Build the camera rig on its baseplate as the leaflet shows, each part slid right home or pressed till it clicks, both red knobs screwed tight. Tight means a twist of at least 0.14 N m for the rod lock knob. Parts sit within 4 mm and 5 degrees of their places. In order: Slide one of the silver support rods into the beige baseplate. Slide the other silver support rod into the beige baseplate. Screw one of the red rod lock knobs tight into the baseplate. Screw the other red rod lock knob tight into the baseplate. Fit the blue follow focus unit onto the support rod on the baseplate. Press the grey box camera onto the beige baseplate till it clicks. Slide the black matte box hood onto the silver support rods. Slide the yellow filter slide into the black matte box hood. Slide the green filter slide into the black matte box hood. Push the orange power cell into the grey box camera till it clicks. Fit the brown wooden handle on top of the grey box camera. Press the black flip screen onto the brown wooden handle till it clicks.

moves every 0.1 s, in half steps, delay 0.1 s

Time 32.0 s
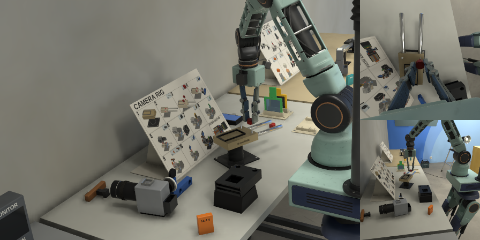C522 R545675683500600500576500435023e558554611

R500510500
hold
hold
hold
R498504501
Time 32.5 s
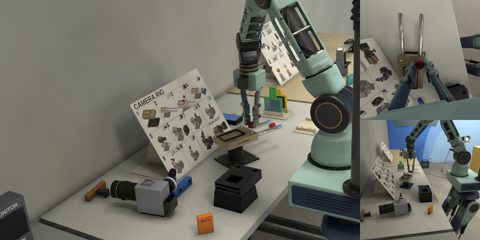C522 R545677683500600500576500435023e557555613

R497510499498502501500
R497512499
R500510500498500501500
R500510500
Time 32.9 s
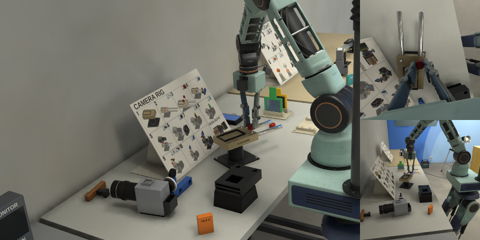C522 R545679683500600499575500434023e556556614

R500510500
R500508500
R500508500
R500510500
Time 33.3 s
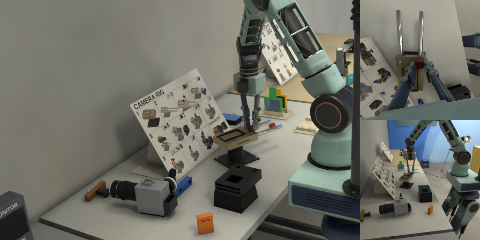C522 R545681683499600499576500435023e555557615

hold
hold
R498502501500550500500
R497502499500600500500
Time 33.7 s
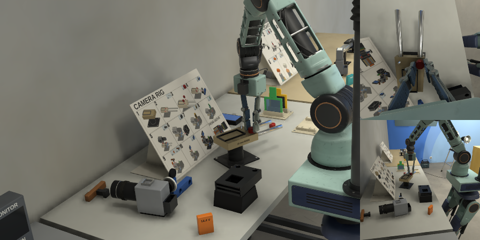C522 R545682683499600499572500431023e555557616

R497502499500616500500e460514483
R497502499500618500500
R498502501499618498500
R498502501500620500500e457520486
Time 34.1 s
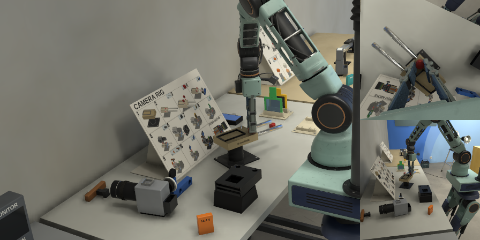C522 R545682683499600500494500400023e548559613

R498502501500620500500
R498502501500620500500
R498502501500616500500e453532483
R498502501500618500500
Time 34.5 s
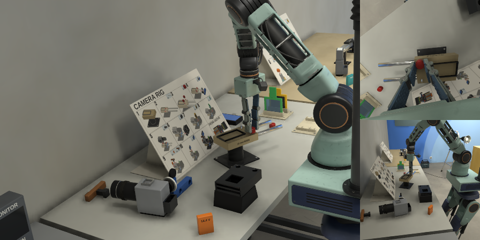C522 R545682683499600501419500442023e540564610

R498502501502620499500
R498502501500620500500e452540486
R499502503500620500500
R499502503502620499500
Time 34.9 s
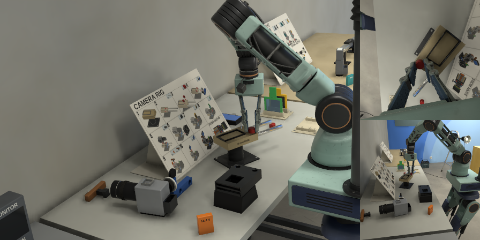C522 R544682683500600500404500527023e530571606

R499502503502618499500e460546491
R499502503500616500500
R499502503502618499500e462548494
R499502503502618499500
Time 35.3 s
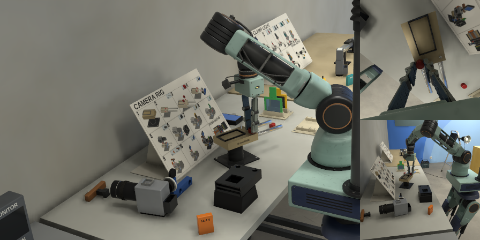C522 R544682683501600500461501592023e521581605

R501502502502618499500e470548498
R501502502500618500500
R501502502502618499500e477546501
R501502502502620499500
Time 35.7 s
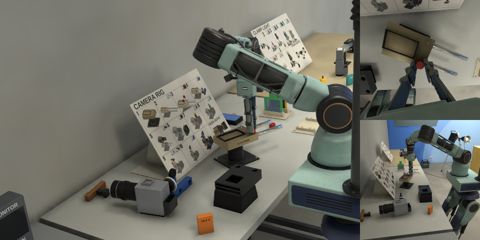C522 R544682683501600499547501588023e515590604

R501502502499618498500e482540502
R501502502500610500511
R501502502502570499500
hold
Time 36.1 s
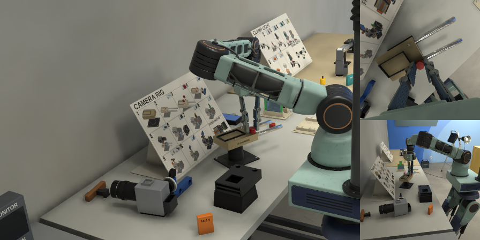C522 R544682683500600499597500526028e511598605

hold
R500500500500492500500
R500500500500450500500e504492502
R500500500500406500500
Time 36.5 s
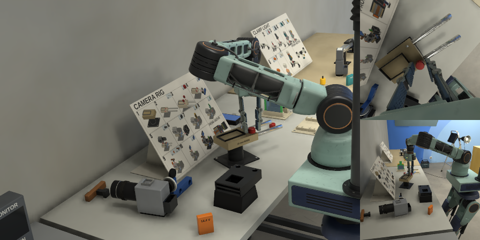C522 R544683683500600499596500529034e511599604

R499500498499386498500e516466499
R499498498500384500500
R500500500500380500500e520460501
R502500499500382500500
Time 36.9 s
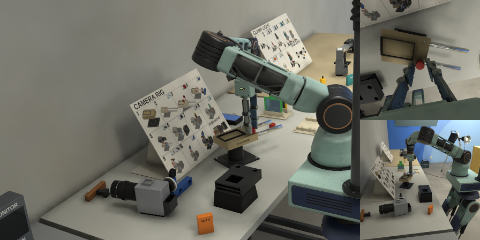C522 R544682683501600499542500591034e514592604

R500500500500382500500e525462505
R500498500498382501500
R500500500500382500500e531460506
R500500500500382500500
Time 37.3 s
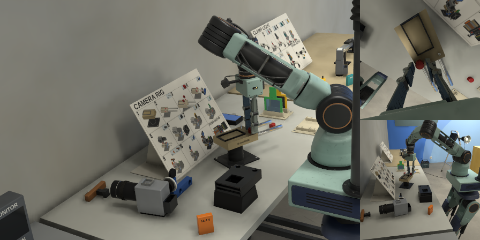C522 R544683683501600500466501594034e520583605

R499500498500380500500
R500498500500382500500e537462509
R502500499500382500500
R500500500499384498500
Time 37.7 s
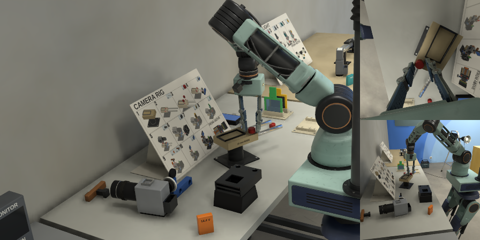C522 R544682683500600500402500521034e528574606

R501498502499384498500e538468513
R500500500500382500500
R499500498498382501500e541472514
R500500500498384501500
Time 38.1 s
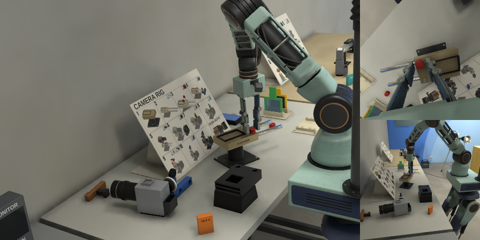C522 R544683683500600500422500437034e537566609

R498500501500382500500
R500500500500382500500e538478513
R502498499500384500500
R500500500500382500500
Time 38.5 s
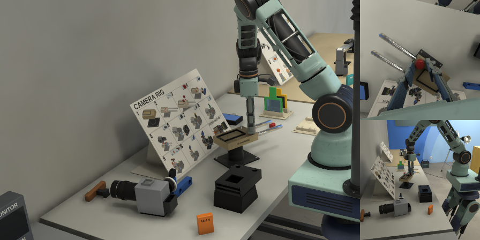C522 R545682683500600500500500400034e546561612

R500500500500384500500e532488512
R498500501500392500466
R499500498500432500500
R500498500500476500500
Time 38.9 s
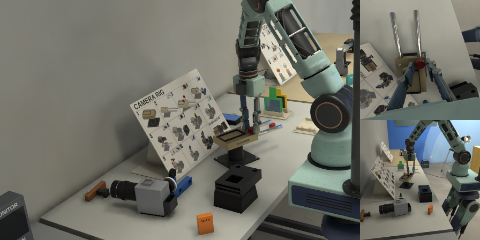C522 R544682683500600500573500431032e553558615

R500500500
hold
hold
hold
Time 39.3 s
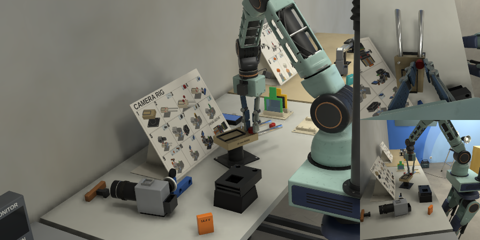C522 R545682683500600500576499435023e554557616

hold
R498500501500550500500
R498500501500600500500
R498500501500618500500e461516485
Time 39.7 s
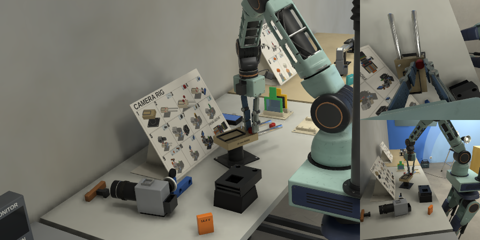C522 R545682683500600500557499418023e553558615

R500500500500618500500
R500500500502618499500
R500500500502620499500e456522484
R500500500500618500500
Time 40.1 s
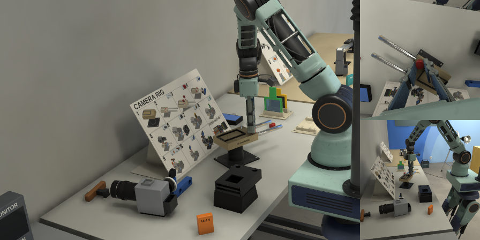C522 R545682683500600500472500404023e545561612

R500500500500618500500e454528485
R500500500500618500500
R500500500501618497500
R500500500500620500500e455536487
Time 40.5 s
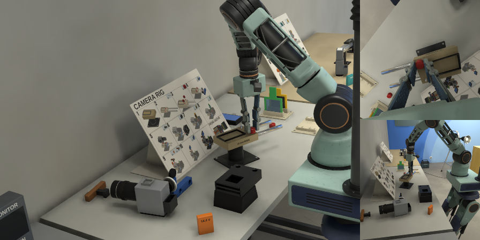C522 R544682683500600500408500461023e536567609

R500500500500618500500
R500500500501618497500
R500500500502618499500e461540488
R500500500500618500500
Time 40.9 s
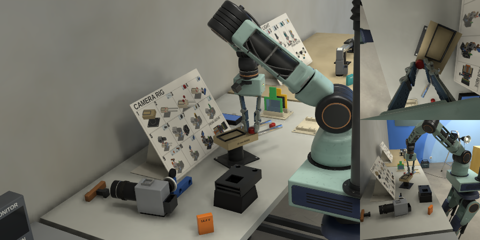C522 R544683683500600500412500548023e527574607

R500500500499618498500e464544493
R500500500500616500500
R498500501500616500500e468546495
R498500501499618498500
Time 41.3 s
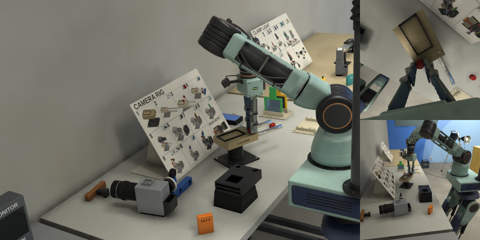C522 R545683683500600500482500598023e520583605

R498500501501618497500
R498500501502618499500e478540496
R499500503501618502500
R499500503502618499500e480540499
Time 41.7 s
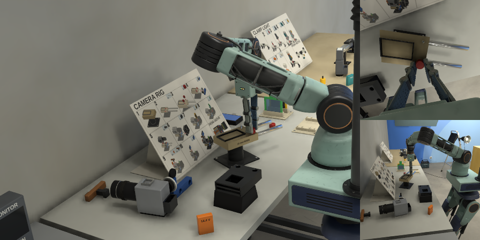C522 R544683683500600499565500576023e514592604

R499500503502610499511
R499500503502568499500
R502502499500526500500
R502500499500504500500e497508499
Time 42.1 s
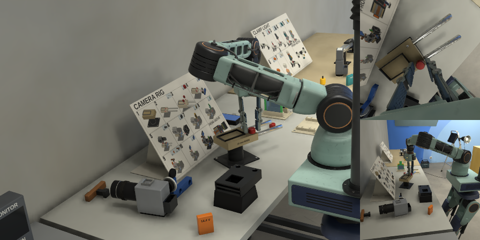C522 R544683683500600499598500522034e511599604

R502500499500490500500
R500500500500450500500
R500500500500406500500e513470501
R502500499500386500500
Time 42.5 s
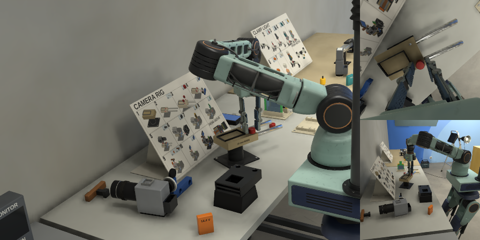C522 R544683683500600500589500546034e511598604

R502500499500382500500e518464502
R500500500500382500500
R500500500500382500500
R500500500499382498500e524462503
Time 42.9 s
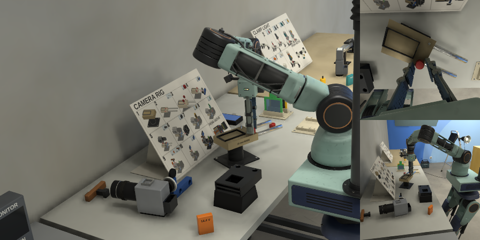C522 R544683683500600500520500598034e515590604

R500500500499384498500
R498500501500382500500e528462505
R500498500500382500500
R500500500500382500500
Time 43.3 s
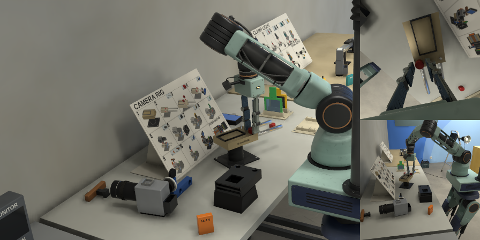C522 R544683683500600500446501584034e521581605

R500500500498384501500e536462510
R500500500498384501500
R500500500500382500500e538464510
R500498500500382500500
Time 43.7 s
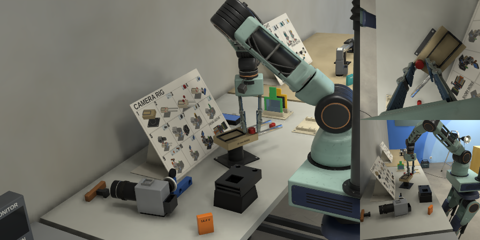C522 R544683683500600499400500499034e529572607

R500498500500382500500e541470511
R500500500500382500500
R499500498500384500500
R500498500500384500500e538476513
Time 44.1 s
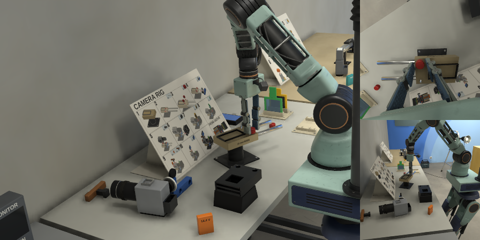C522 R544683683500600500437500422034e538565610

R500500500500380500500
R500500500500384500500
R500500500500384500500e536484514
R500500500500382500500
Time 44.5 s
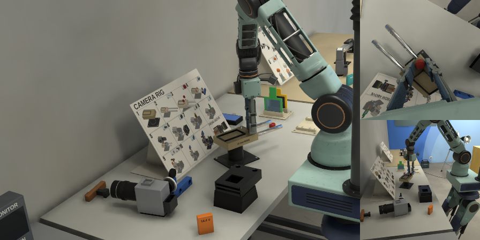C522 R545683683500600500511500401034e547560613

R500500500500392500466
R500500500500432500500
R500498500500476500500
R498500501500496500500
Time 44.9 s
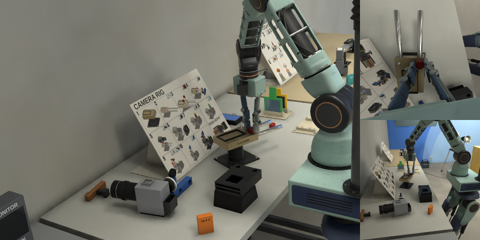C522 R545683683500600500575500434024e554557616

hold
hold
hold
hold
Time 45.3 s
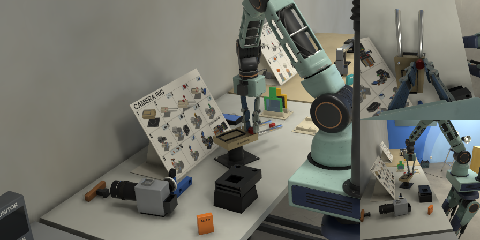C522 R545683683500600500576500435023e554557616

R498500501500550500500e480508492
R498500501500600500500
R498500501500618500500
R498500501500618500500e458516485
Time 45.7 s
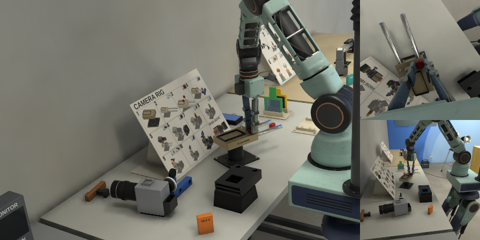C522 R545683683500600500538500408023e551559614

R498500501500620500500
R498500501502618499500
R498500501500620500500e456526484
R498500501500620500500
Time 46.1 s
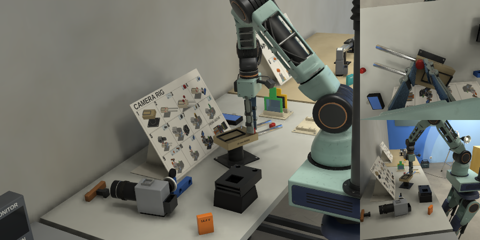C522 R545683683500600500452500412023e543562611

R498500501502618499500
R498500501500618500500e454534485
R499500503500620500500
R498500501502618499500
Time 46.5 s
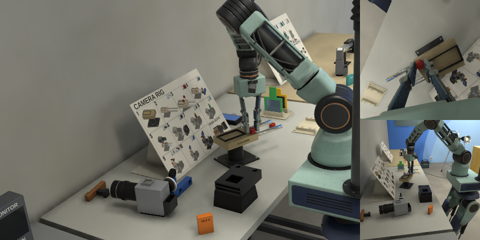C522 R545683683500600499401500483023e533569608

R501500502502618499500e458540487
R501500502500620500500
R501500502500620500500e460544491
R501500502502620499500
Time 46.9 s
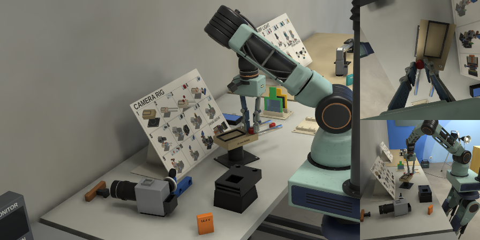C522 R544683683500600499425500566023e525577606

R501500502501618497500
R501500502502618499500e469544494
R501500502500620500500
R501500502500618500500e474544498
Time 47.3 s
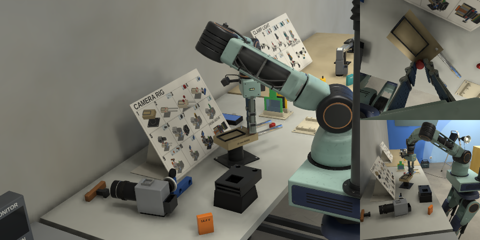C522 R544683683500600500504500600023e517586604

R501500502502618499500
R501500502501618497500e479542497
R501500502500618500500
R501500502502612499511e484536498
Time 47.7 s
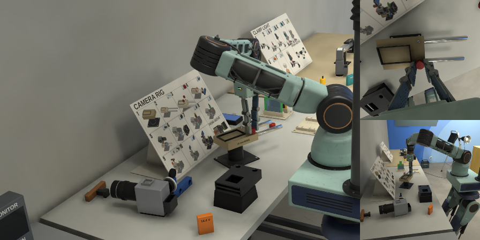C522 R544683683500600499580500560023e512595604

R501500502502570499500
hold
R502500499500504500500
R502500499500492500500
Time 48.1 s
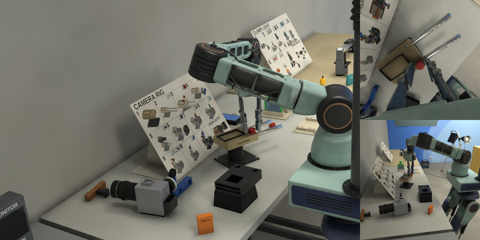C522 R544683683500600500598500522035e510600604

R499500498500450500500e504488499
R500500500500406500500
R500500500500384500500e516466502
R502500499499382498500
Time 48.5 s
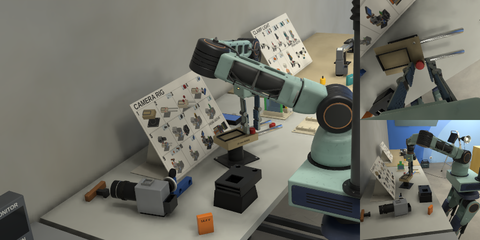C522 R544683683500600500577500564035e512597604

R500500500499384498500
R500500500500382500500e524460503
R500500500500380500500
R500500500500382500500e525462505
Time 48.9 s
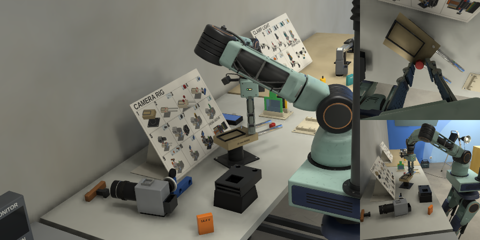C522 R544683683500600500498500600035e516588604

R500500500500384500500
R500500500500382500500e532460508
R500500500500382500500
R500500500499382498500e536462510
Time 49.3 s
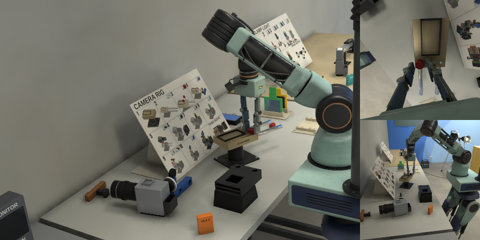C522 R544683683500600500421500561035e522579606

R500498500499384498500e536466510
R499500498498382501500
R499500498498380501500e539466512
R502500499500382500500
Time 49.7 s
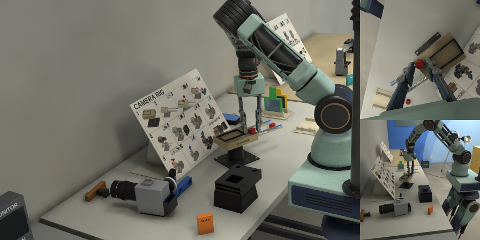C522 R544683683500600499403500477035e531571608

R500500500500384500500
R500500500500384500500e539474512
R500500500500384500500
R499500498500382500500
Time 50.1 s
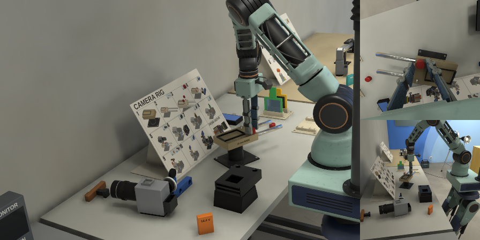C522 R545683683500600500457500410035e540564611

R500500500500384500500e538480513
R500500500500382500500
R498500501500382500500e535486513
R500498500500392500465
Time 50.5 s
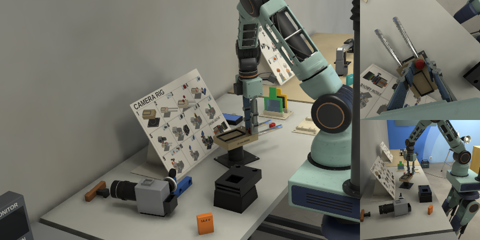C522 R544683683501600500543500410035e549559614

R500498500498432501500
R500500500498478501500
R500502500500496500500
hold
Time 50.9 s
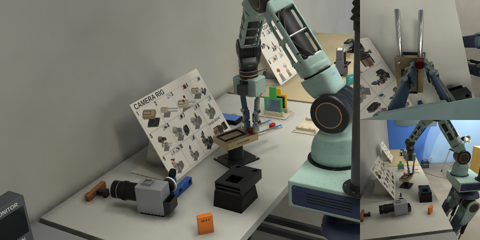C522 R545683683500600499576499435023e554558616

hold
hold
hold
R498502501500550500500
